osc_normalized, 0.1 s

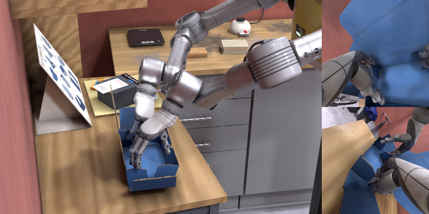R 690 -42 40, 40 -6 -91, 13 99 0, 0, tips 17 41 135, 25 56 135, 6 57 135, -11 57 132. L 686 129 83, 2 1 -100, -94 -34 -2, 99, tips 9 7 134, 24 -109 135, 6 -109 136, -11 -109 131. Base. Camera 985 1333 911, -23 -85 -47, -96 27 -1

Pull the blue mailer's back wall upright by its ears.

[-0.014, 0.000, -0.023, -0.008, -0.053, 0.000, 1.00, 0.004, 0.033, -0.021, -0.004, -0.020, -0.010, -0.003, -0.010, -0.007, 0.000, -0.007, -0.003, -0.016, 0.001, 0.030, 0.008, -0.028, 0.007, -0.86, 0.000, 0.000, 0.000, 0.000, 0.000, 0.000, 0.000, 0.000, 0.000, 0.000, 0.000, 0.000, 0.000, 0.000, 0.000]
